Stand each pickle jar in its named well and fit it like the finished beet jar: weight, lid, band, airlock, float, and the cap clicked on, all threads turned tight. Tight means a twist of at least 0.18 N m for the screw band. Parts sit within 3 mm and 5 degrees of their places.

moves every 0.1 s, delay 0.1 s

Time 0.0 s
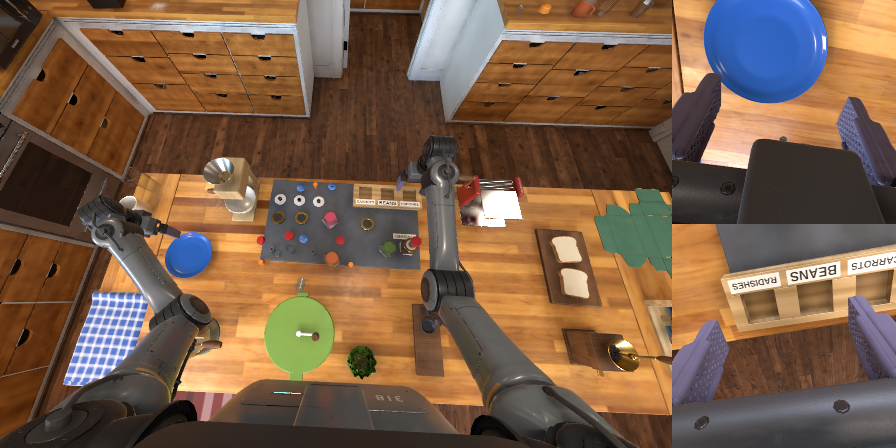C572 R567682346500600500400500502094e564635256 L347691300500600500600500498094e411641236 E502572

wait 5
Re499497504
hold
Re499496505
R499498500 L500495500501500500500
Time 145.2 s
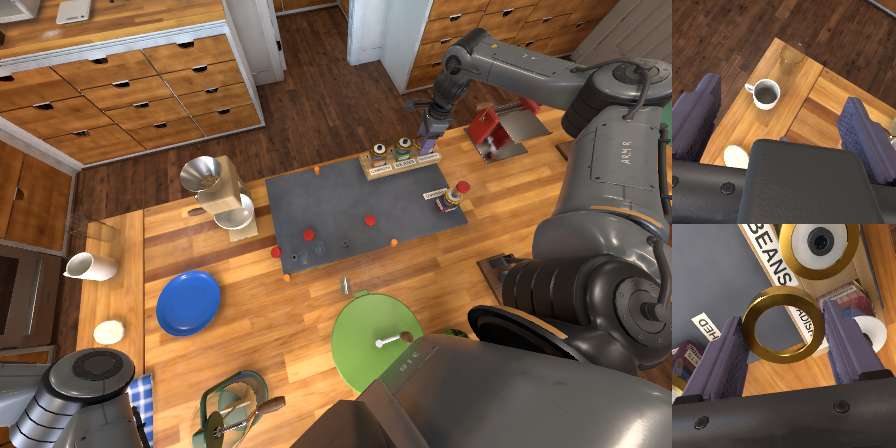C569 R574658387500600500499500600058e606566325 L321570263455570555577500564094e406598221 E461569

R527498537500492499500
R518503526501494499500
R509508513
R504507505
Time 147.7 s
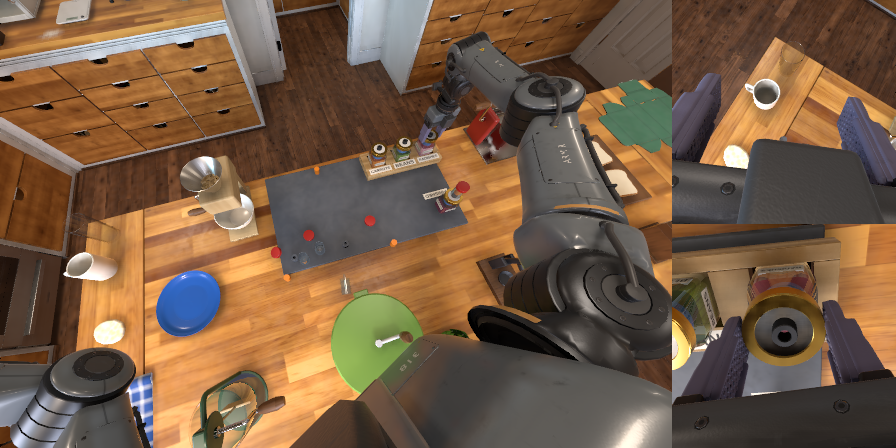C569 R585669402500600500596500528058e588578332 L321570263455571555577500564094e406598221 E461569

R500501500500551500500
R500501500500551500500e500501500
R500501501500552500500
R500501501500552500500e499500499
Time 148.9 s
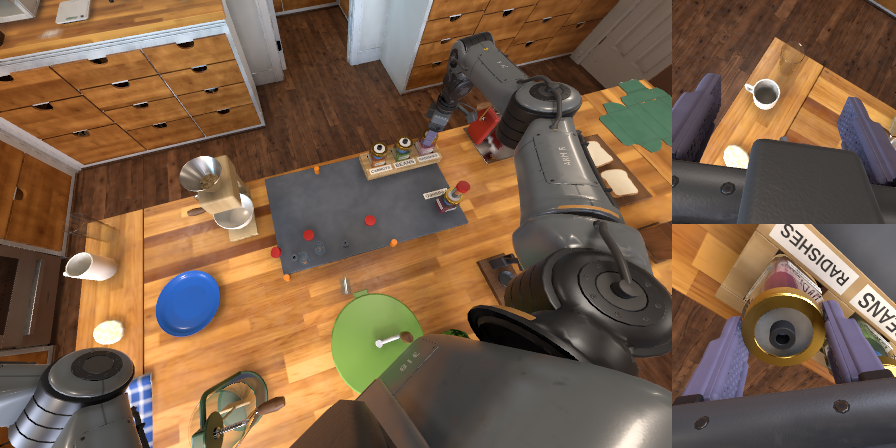C569 R585669402500600500449500414058e587579332 L321570263455571555577500564094e406598221 E461569

R500500500500552500500
R500500500500551500500e502499499
R500500500500551500500
R500500500500551499500
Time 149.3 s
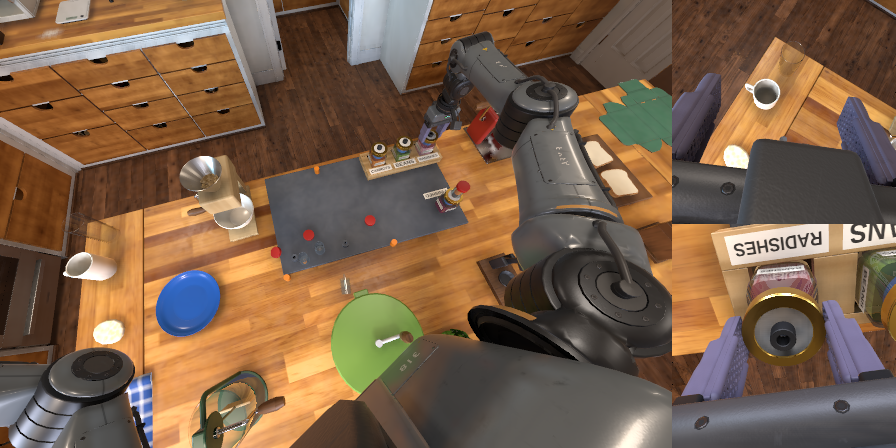C569 R585669402500600500403500476058e587579332 L321570263455570555577500564094e405598221 E461569

R500500500500550500500e501500500
R500500500500546500500
R500500501500541499500
R500500501500533499500
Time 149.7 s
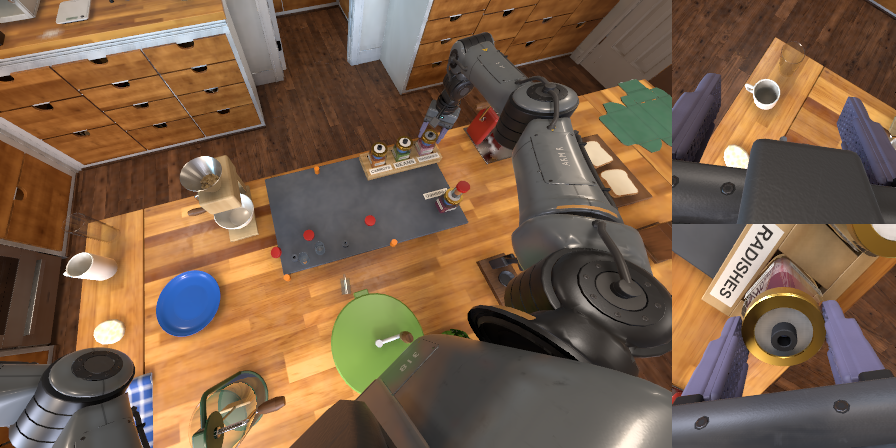C569 R585669402500600500413500549058e587580332 L321570263455571555577500564094e406598221 E461569

R500500500500525500500
R500500500501513500500
R500500501501504500500
hold
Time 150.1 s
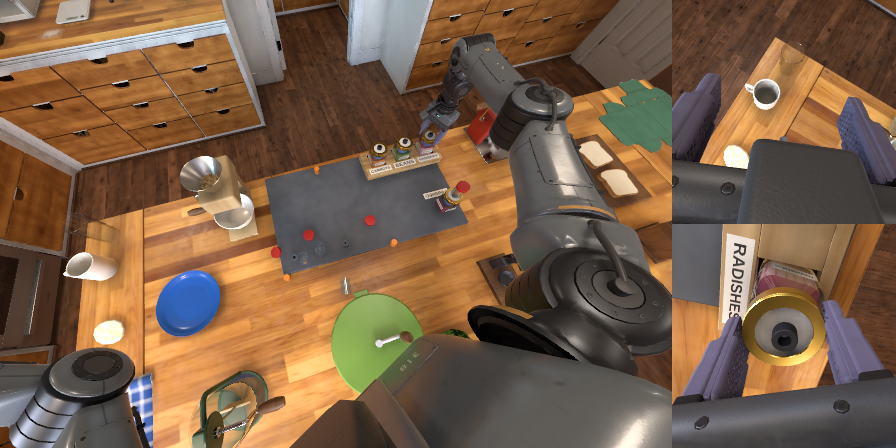C569 R585669402500600500437500578058e587581332 L321570263455571555577500564094e406598221 E461569

R500500501
R500500501500500500510
hold
hold
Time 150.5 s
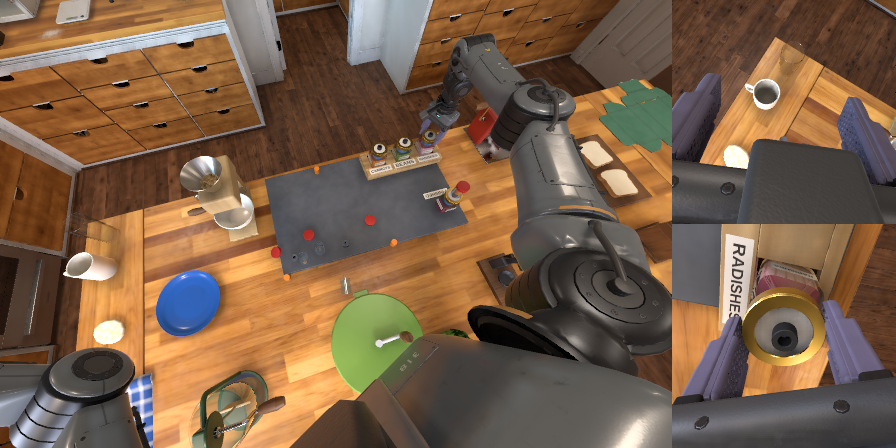C569 R585669402500600500438500578058e586581332 L321570263455571555577500564094e406598221 E461569

hold
hold
hold
R500500500500499500500
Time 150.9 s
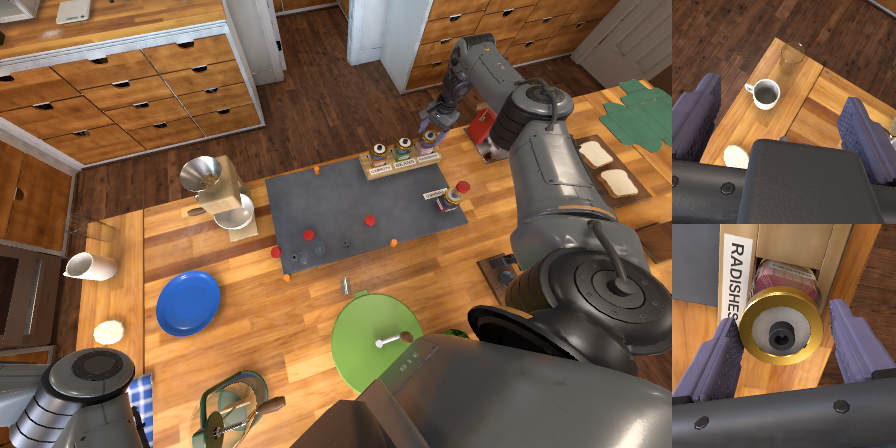C569 R585669402500600500438500578068e586581332 L321570263455571555577500564094e406598221 E461569

R500500500500492500500
R500500500500483500500e503495500
R500500500500471500500
R500499500500460500500
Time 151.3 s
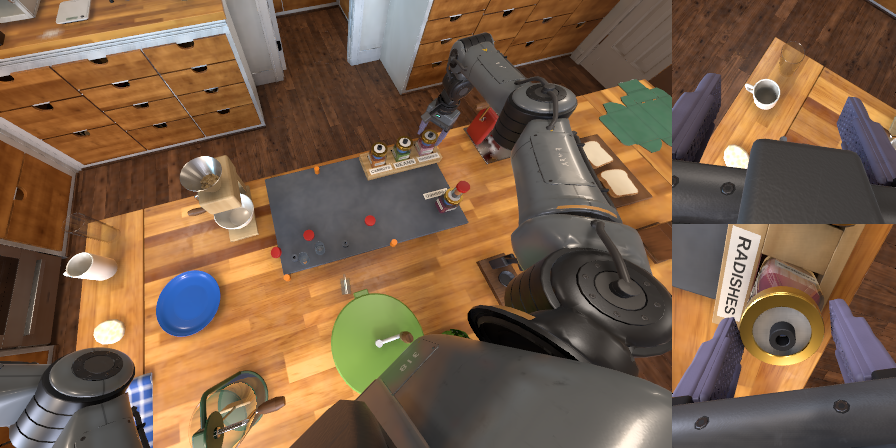C569 R585669402500600500424500565068e587580332 L321570263455571555577500564094e406598221 E461569

R500500499500454500500
R500500500500451500500
R501500500500449500500
R500499500500449500500
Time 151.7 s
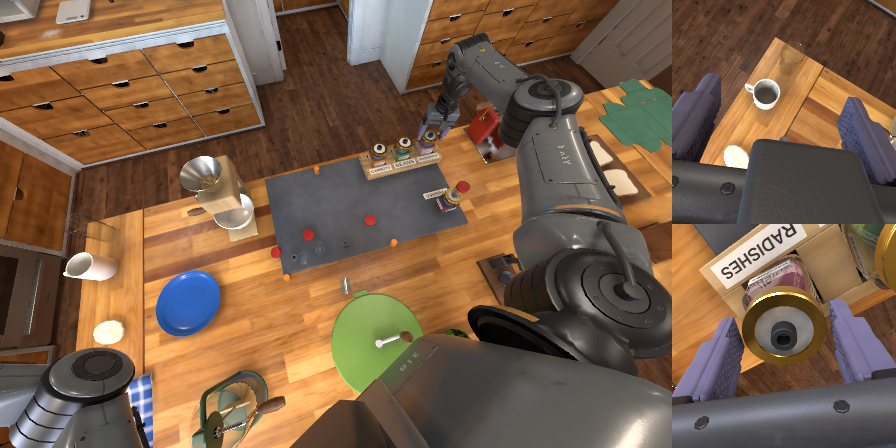C569 R585669402500600500400500498068e588578332 L321570263455571555577500564094e405598221 E461569

R500500500500449500500
R499500500500449500500
R499500500500449500500e501491502
R500499500500449500500
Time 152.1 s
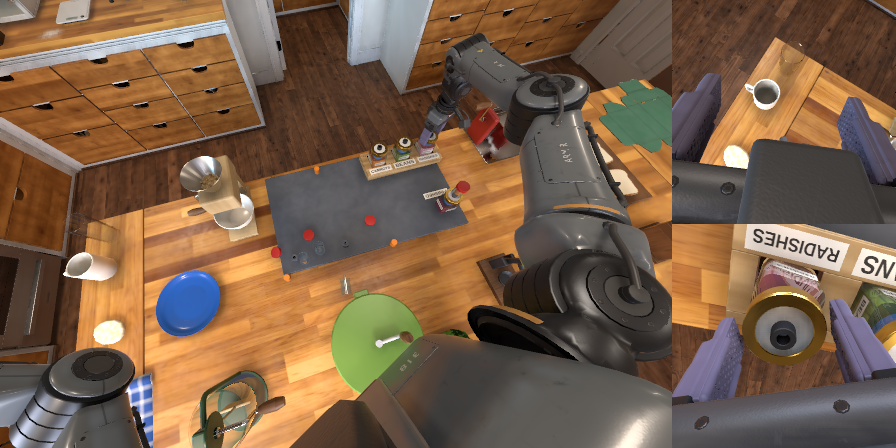C569 R585669402500600500431500428068e589576332 L321570263455570555577500564094e405598221 E461569

R500499500500449500500
R500500500500449500500
R500500500500450500500
R500500500500449500500
